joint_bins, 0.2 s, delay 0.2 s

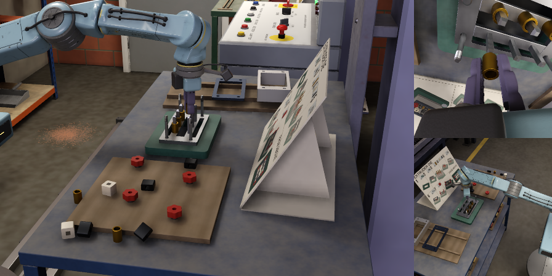R joints -16 68 -43 35 7 104 111, 764 66 105, 0 0 -100, -49 87 0, 16. Torso joints 503. Base. Camera 1021 -1163 615, -16 89 -43, 98 17 0

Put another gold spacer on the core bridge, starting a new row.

126 130 129 137 134 116 130 0 128 128 128 128
